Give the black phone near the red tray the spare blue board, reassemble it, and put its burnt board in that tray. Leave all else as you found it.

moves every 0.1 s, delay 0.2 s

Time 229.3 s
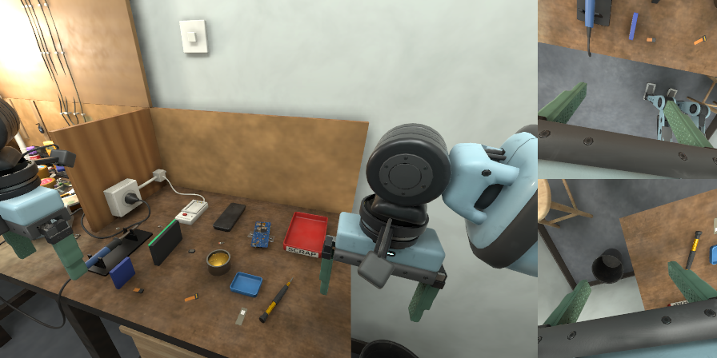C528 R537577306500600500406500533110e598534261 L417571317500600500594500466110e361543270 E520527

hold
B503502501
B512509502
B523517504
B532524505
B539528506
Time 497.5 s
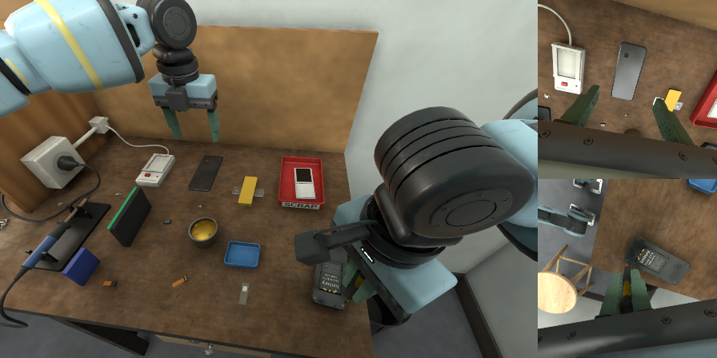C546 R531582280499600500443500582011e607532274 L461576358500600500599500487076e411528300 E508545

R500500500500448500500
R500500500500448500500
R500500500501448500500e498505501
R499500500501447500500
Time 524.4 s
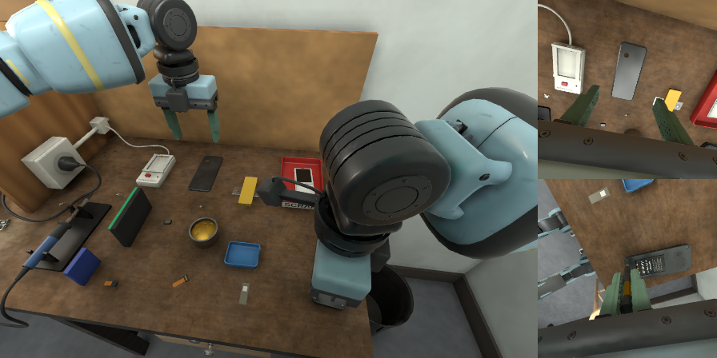C546 R521582283500600500526500597011e596543281 L461576359500600500599500487076e411528300 E508545

R501505499499542500500
R501505499499551500500
R500505499499553500500e500498500
R500505500499553499500e500496500
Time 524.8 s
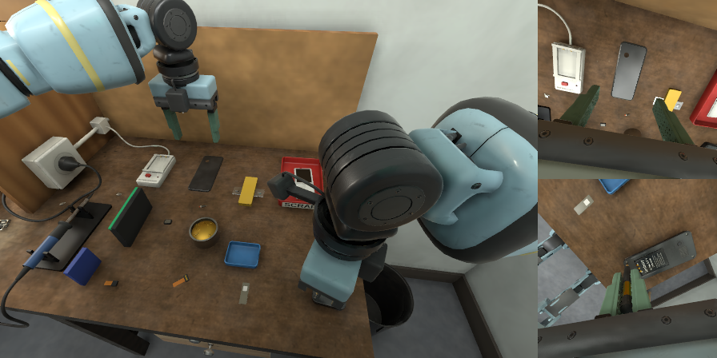C546 R521584284499600501563500577011e597543281 L461576359500600500599500487076e411528301 E508545

R501505500499553499500e500499500
R501505500499553500500e501500499
R501505499499554500500e502500499
R500505499499554499500e501499500
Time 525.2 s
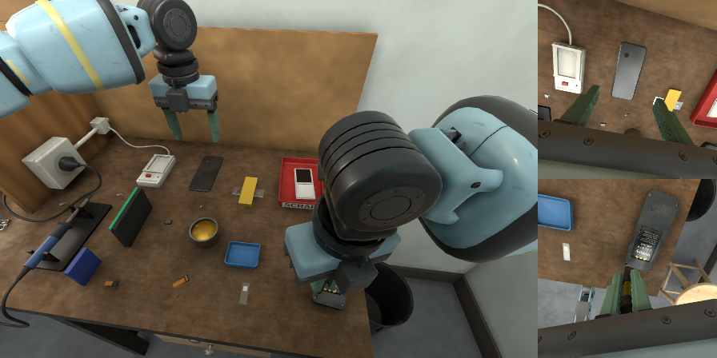C546 R521584284499600501600501508011e597542281 L461577359500600500599500487076e411528301 E508545

R500505499499553499500e501499500
R500505500499553500500
R500505500499553500500
R500505500499553500500
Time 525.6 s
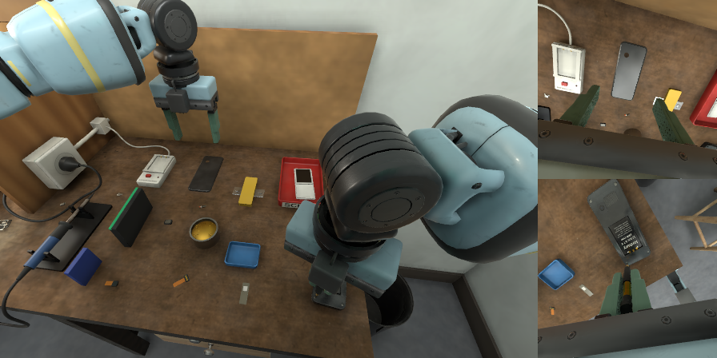C546 R521585284499600501575501434011e597541281 L462577359500600500599500487076e411528301 E508545

R500505500499553499500e499497501
R500505500499553499500e501495500
R500505500499553500500
R500505500500553500500
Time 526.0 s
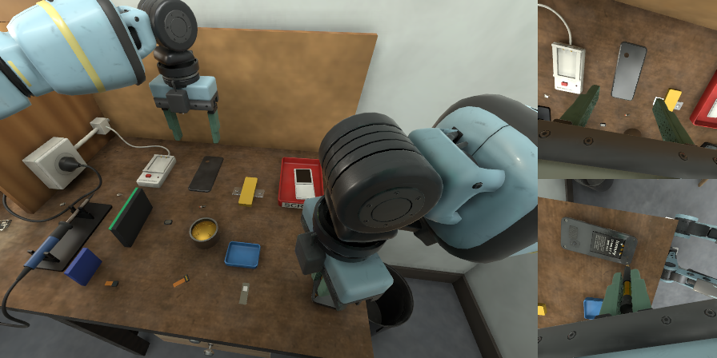C546 R520584283499600500505500400011e597538281 L461576359500600500599500487076e411528300 E508545

R501505500499554499500
R501505501499553499500e501497500
R501505501499553499500
R501505500500554499500
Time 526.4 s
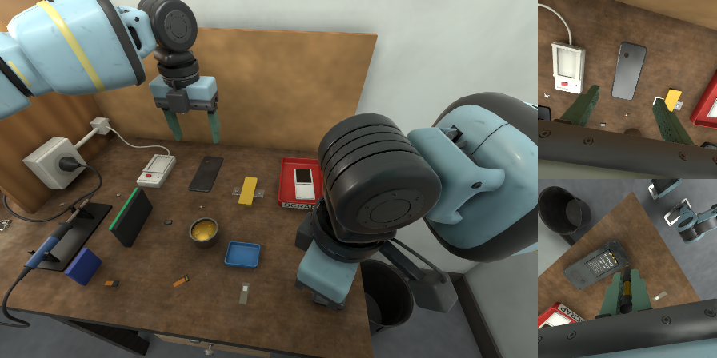C546 R520585283499600500431500427011e597538281 L462577359500600500599500487076e411528301 E508545

R501505500500554499500
R501505501499553499500e500497500
R501505501499553500500e501496499
R501505500500553499500e500497500
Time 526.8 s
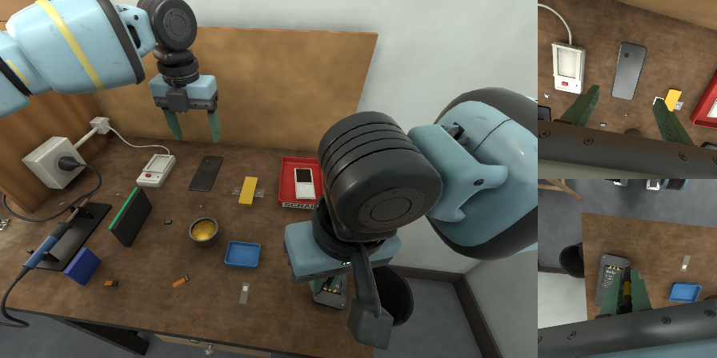C546 R520584283499600500400499499011e597536281 L462576359500600500599500487076e411528301 E508545

R501505500500553499500e500497500
R501505500499553499500e499497500
R501504501499550499500e500498500
R501498500499531499500e499495500
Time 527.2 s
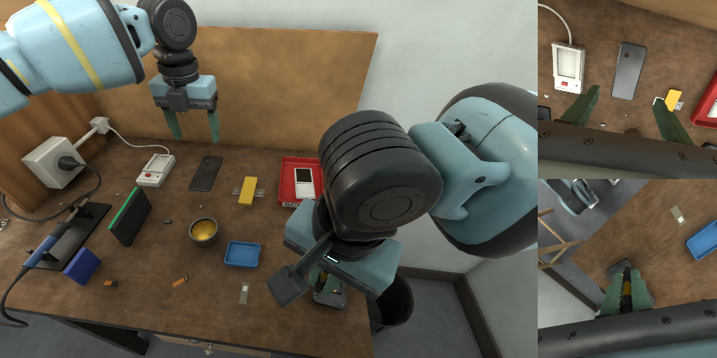C546 R520584284499600501430499571011e597534280 L461576359500600500599500487076e411528300 E508545

R501493500500507500500
R500493500500480500500
R500497500500459500500
R500500500500449500500
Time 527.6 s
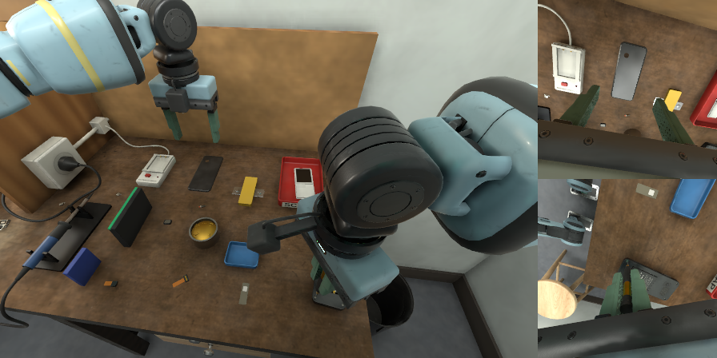C546 R520582284499600500454499589011e597532280 L461577359500600500599500487076e411528300 E508545

R500500500501448500500
R500500500501448501500e499503500
R500500500500447500500
R500500500500448500500
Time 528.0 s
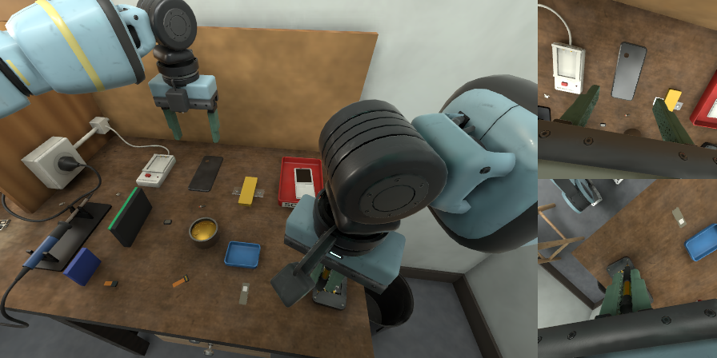C546 R520582284500600500406499533011e597535280 L461577359500600500599500487076e411528300 E508545

R500500500500448500500
R500500500501447500500
R500500500501447500500e501501500
R500500500500448500500
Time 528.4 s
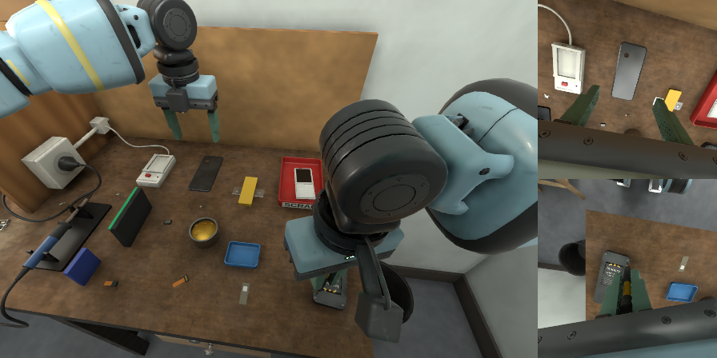C546 R520582284500600500411500455011e597538281 L461577359500600500599500487076e411528300 E508545

R500500500500448500500
R500500500501448500500
R500500500501448501500
R500500500500447500500
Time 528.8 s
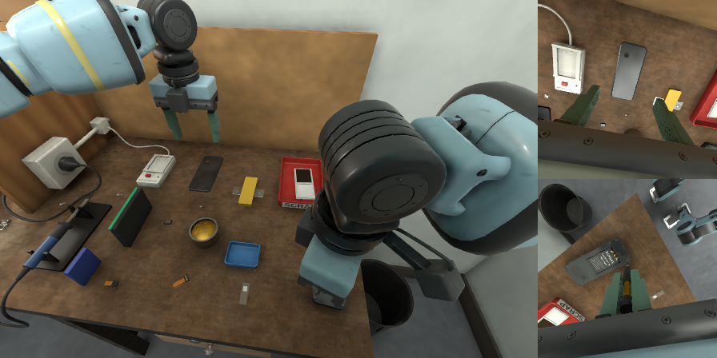C546 R521582284500600500470500405011e596539281 L461577359500600500599500487076e411528300 E508545

R500500500500447500500e501500500
R500500500501448500500
R500500500501448500500
R500500499500447500500
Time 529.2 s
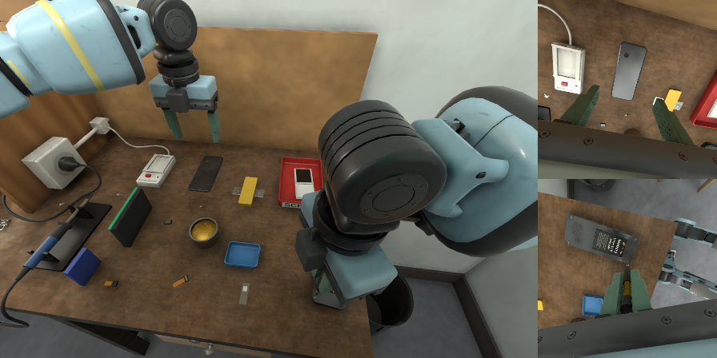C546 R520582284500600500548500412011e596541281 L461577359500600500599500487076e411528300 E508545

R500500500500448501500
R500500500501448501500
R500500500501447500500e501493500
R500500500501447500500e503485499
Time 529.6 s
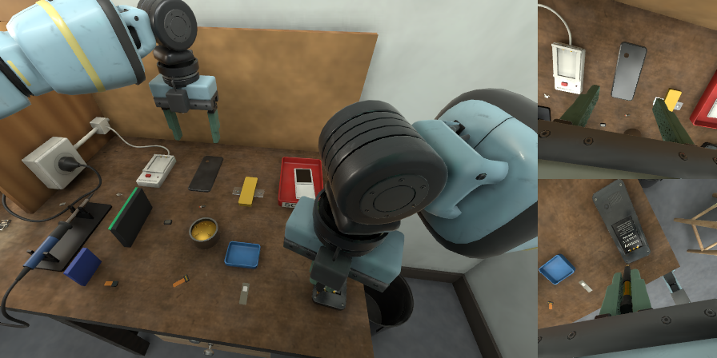C546 R521582284499600500596501473011e596543281 L461577359500600500599500487076e411528300 E508545

R500500500501448500500
R500500500500448500500
R500500500500448500500
R500500500500448500500e501501500
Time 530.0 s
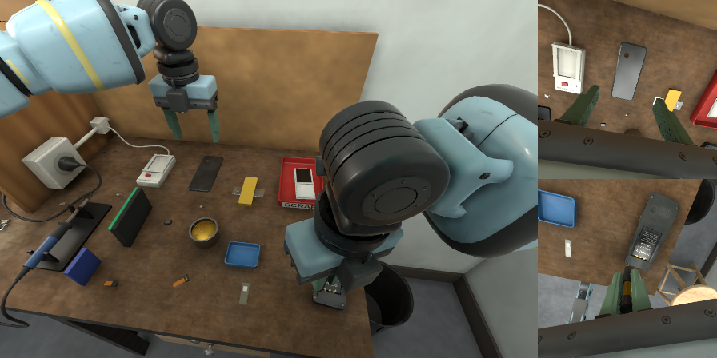C546 R520582284500600501586500551011e596541281 L462577359500600500599500487076e411528300 E508545

R500500500500451501500
R500500500500469501500
hold
hold
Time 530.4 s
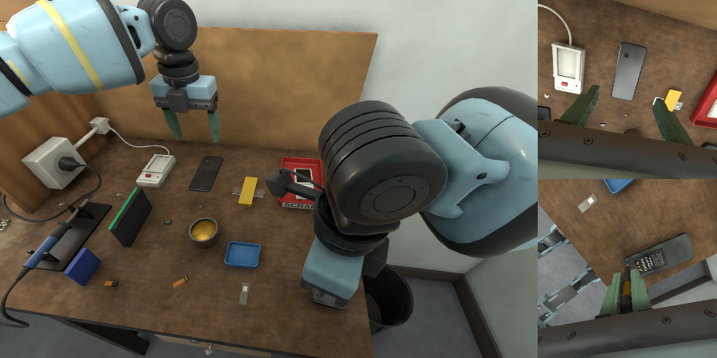C546 R521582284499600500530500595011e596542281 L461577359500600500599500487076e411528300 E508545

hold
R500506500
R500511501500503500500
R500508501500521500500
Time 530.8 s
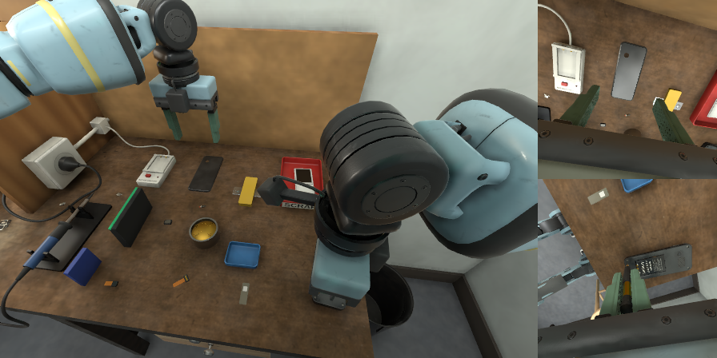C546 R520583284499600500527500596011e596543281 L461577359500600500599500487076e411528300 E508545

R501504500500541499500
R501504500500549499500
R501504500499551499500e501497500
R501504500499551500500e502496499
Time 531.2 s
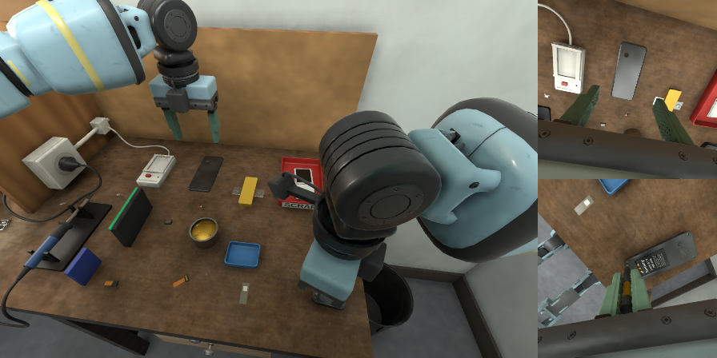C546 R520584284499600500563500578011e596543281 L462577359500600500599500487076e411528301 E508545

R501504500499551499500e500498500
R501504500499551499500e500499500
R501504500500552499500e500499500
R501504499500552499500e500499500
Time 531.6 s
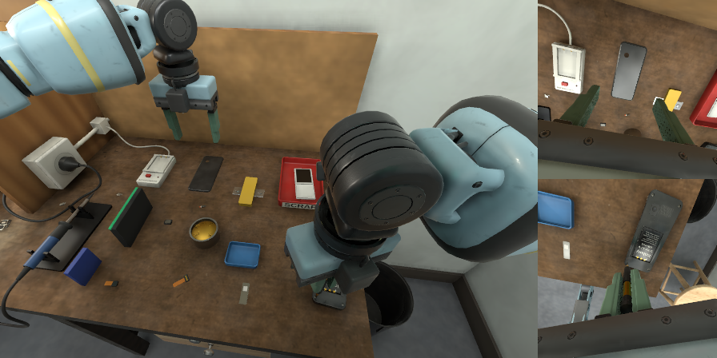C546 R521584284499600500599501512011e597541281 L461577359500600500599500487076e411528301 E508545

R501504499499551499500e500499500
R501504500499551499500e500499500
R501504500499551499500e500499500
R500504500499552500500e500498500
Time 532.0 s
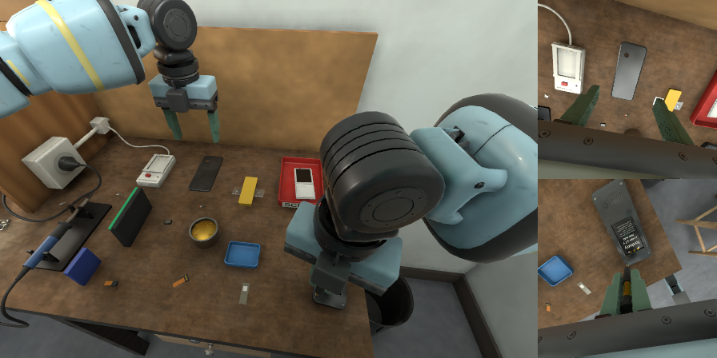C546 R521584284499600501579501439011e597540281 L462577359500600500599500487076e411528300 E508545

R500503500499548500500
R501498500499530499500
R500493500
R500493499500502500500
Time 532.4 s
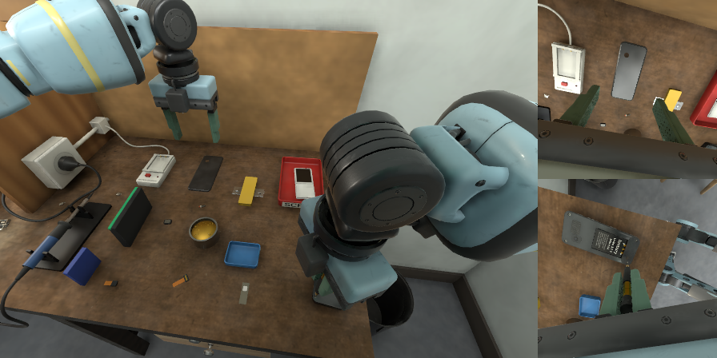C546 R521584283499600500520501402011e597538280 L461576359500600500599500487076e411528300 E508545

hold
R500499500
hold
hold
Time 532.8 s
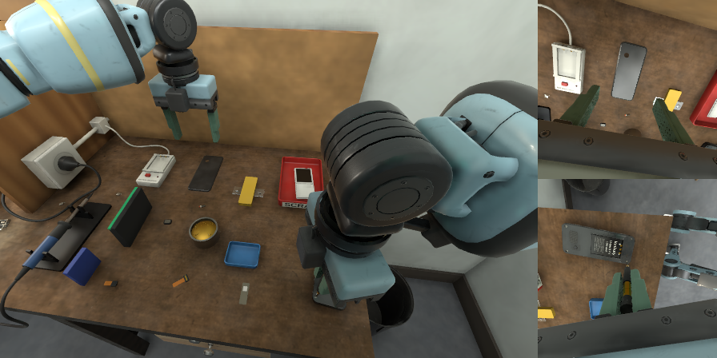C546 R521582283500600500516500401011e597537280 L461576359500600500599500487076e411528300 E508545

hold
R500488500500492500500 L500510500
R500475500500484500500 L500520500
R500471500500481500500 L500523500
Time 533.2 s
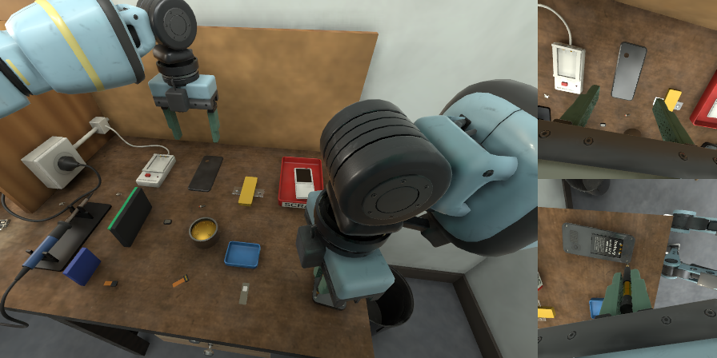C546 R521580283500600500521500402011e597536281 L461578359500600500599500487076e411529300 E508545

R500474500500479500500 L500520501
R500484500500470500500e501484498 L500513500
R500494500500461500500e502488498
R501499500501458500500e501497499
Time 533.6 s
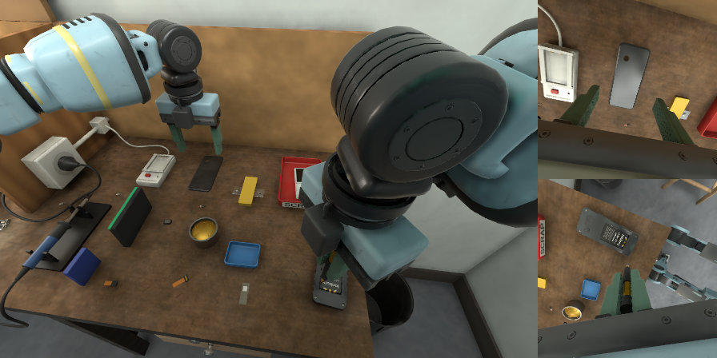C546 R521569283500600500555500416011e596530280 L462586359500600500599500487076e410533301 E508545

R500500500501457500500
R500500500500457501500e501503500
R500501500500457500500e501495499
R500500501501457500500
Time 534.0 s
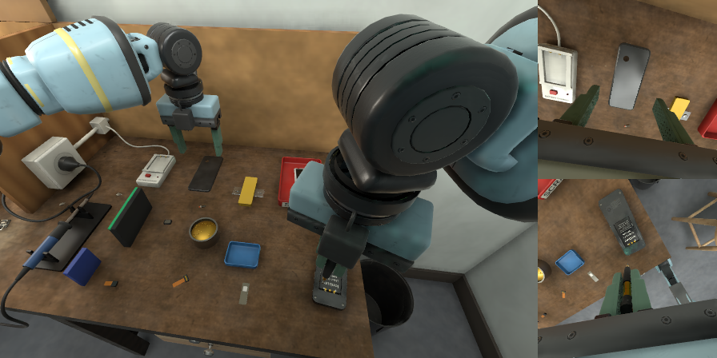C546 R521569283499600500594501467011e596530280 L462586359500600500599500487076e410533301 E508545

R501500501501460500500e501503500
R506501508505475501500
R512501517511491502500
R516501523515499503500
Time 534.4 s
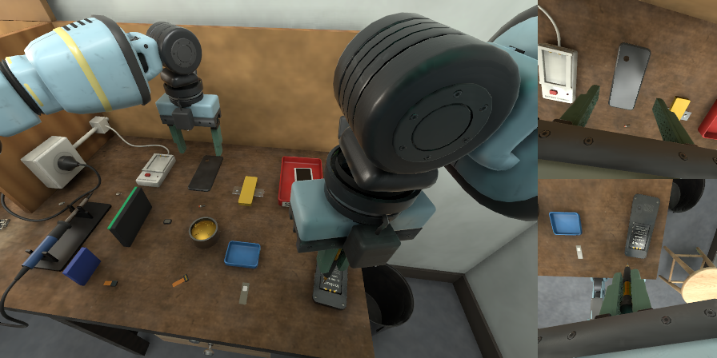C546 R522570285499600503598500520011e598530280 L462586359500600500599500487076e410533301 E508545

R519500527517500504500
R520500528517500504500
R520499529518501504500
R520499528518501504500
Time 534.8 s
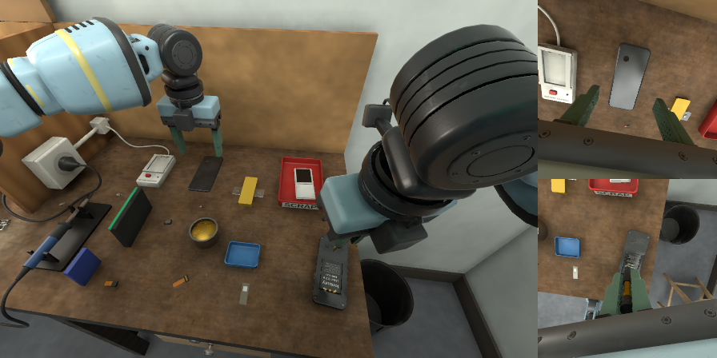C546 R530570296493596527598501522011e608533274 L462587359500600500599500487076e410533301 E508545

R520499527518500503500
R521499526518500503500
R522499525518500504500
R523499524518500504500
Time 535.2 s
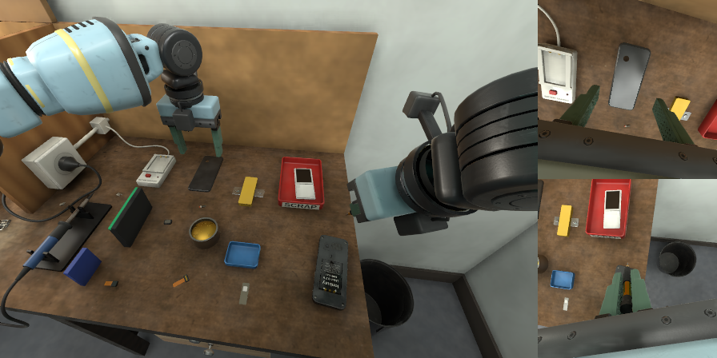C546 R539569308489585552598500521011e619537265 L462587359500600500599500487076e410533301 E508545

R523498523518500504500
R520498519518501504500
R517498516518501504500
R516497514517500504500
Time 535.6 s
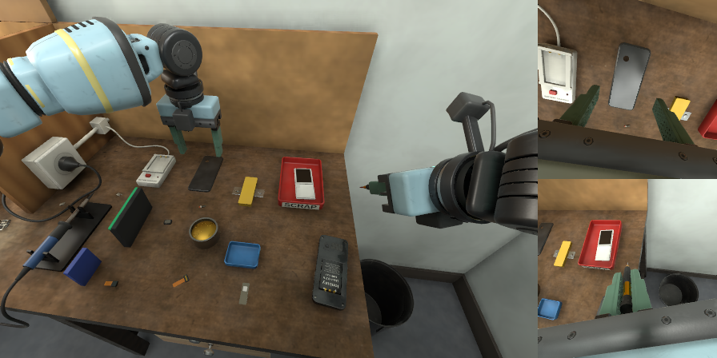C546 R548568318484567573598500521011e629544254 L462587359500600500599500487076e410533301 E508545

R517497513517500504500
R517497512518500504500
R517497512518500504500
R518497511518500504500
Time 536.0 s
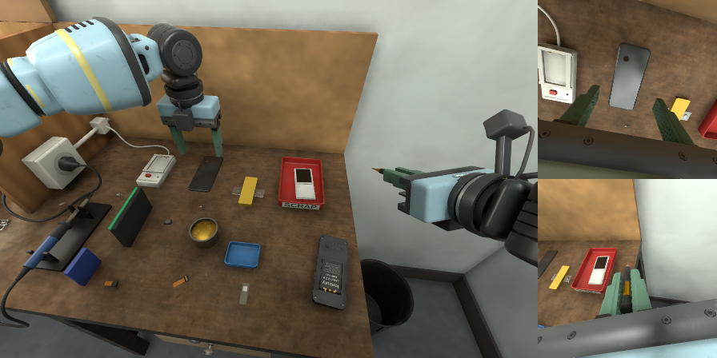C546 R556567324481544588598500521011e635550243 L462587359500600500599500487076e410533301 E508545

R518496510518500504500
R518496509518501504500
R518497509518501504500
R517497508516500503500
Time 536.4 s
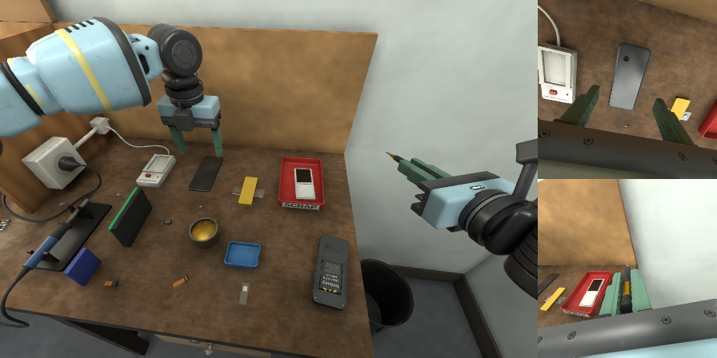C546 R563566329480518596598501521011e638556233 L462587359500600500599500487076e410533301 E508545

R513498506513500502500
R507499503507500501500
hold
hold
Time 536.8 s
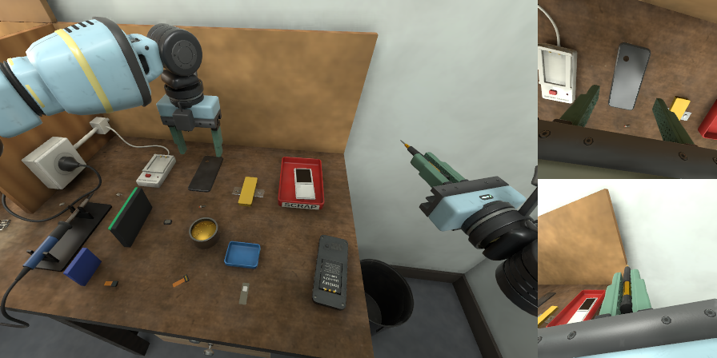C546 R569565331479499598598501521011e639561228 L462587359500600500599500487076e410533301 E508545

hold
L500507498
L499515496
L498522495
L498526495
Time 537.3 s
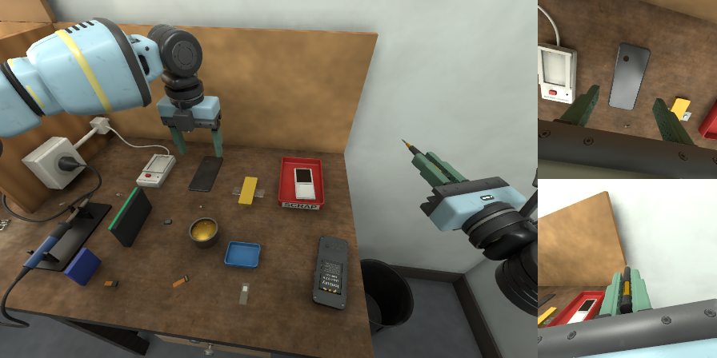C546 R569565331479499598598500521011e639561228 L462589358500600500599500487076e409535301 E508545

L499525496
L500519498
L500514499
L500511500e500501500
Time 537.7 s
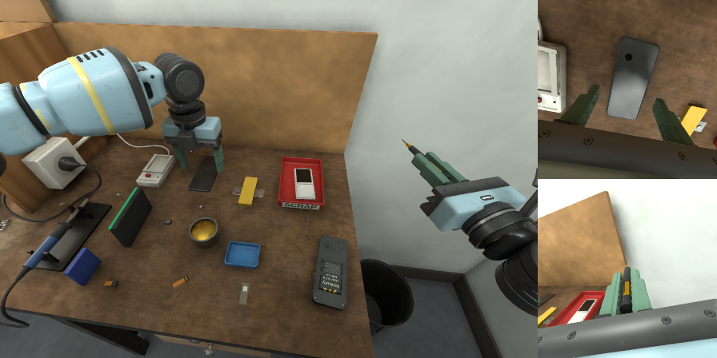C546 R569565331479499598598500521011e639561228 L461599356500600500599500487076e407540300 E508545

hold
hold
hold
L500500500501500500460
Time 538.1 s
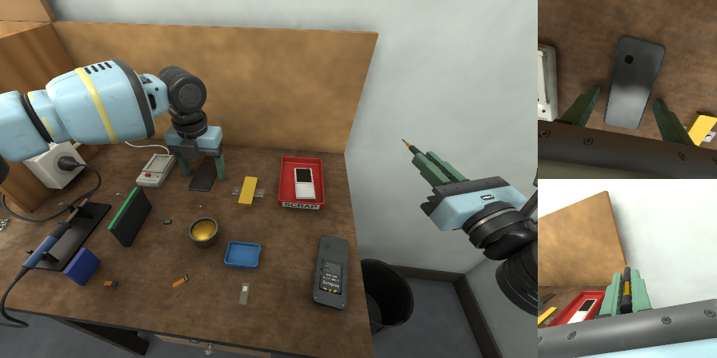C546 R569564331479499598598500521011e639560228 L461602356500600500599500487076e408540300 E508545

L500500500501500500460
L500500500500500500460
L500500500500500500460
L500500500500500500490
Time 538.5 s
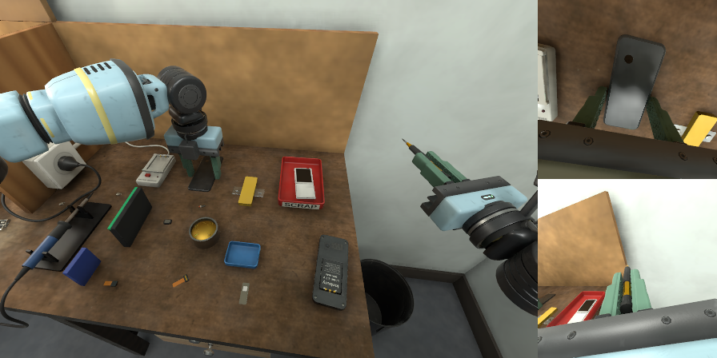C546 R569564331479499598598500521011e639560228 L461602356500600500599500487055e407540300 E508545

L500500500500500500490
L500500500500500500490
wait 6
R508500500 L500489500
R515500501 L500476500
R518500501 L500462500
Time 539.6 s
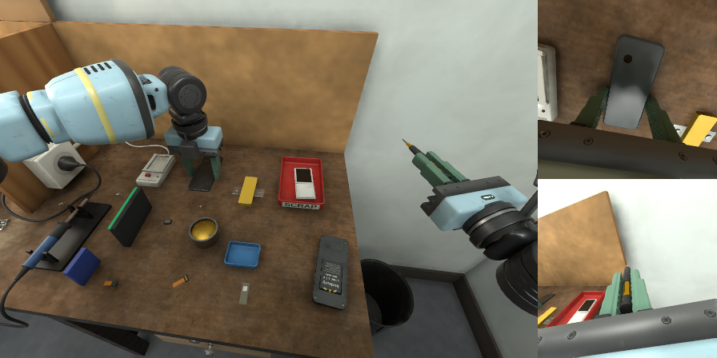C546 R569564331479499598598500521011e639560227 L461602356500600500599500487055e407539300 E508545

R516500501 L501455498
R510499501 L509455492
R503500500 L519462484499501500500e507479500
L529477475499502500500e510484502
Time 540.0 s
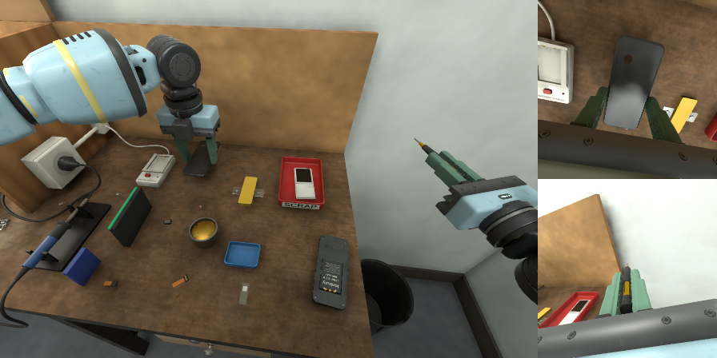C546 R576564332479499598598500521011e641558223 L462585355500600501599500487055e407532300 E508545

L536491469500502500500e511492503
R500500500 L539499467500502500500e513498504
L540499467500502500500e516497504
L539501466500502500500e519497505
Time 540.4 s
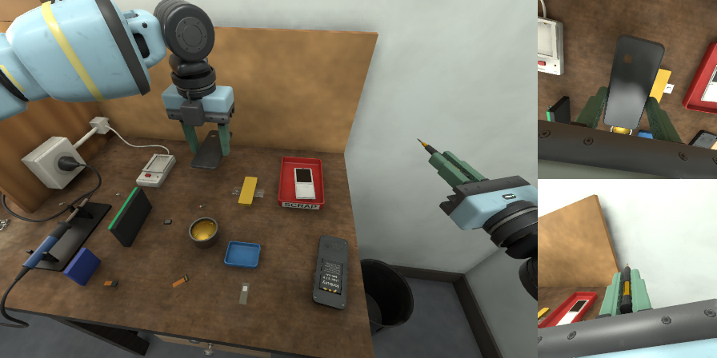C546 R577564332479499598598500521011e641558223 L475576344500600500599500484055e412527301 E508545

L540500466499502500500e522497505
L540500467499502500500e525497505
L540500467500502500500e527496504
L539500466500502500500e529497503
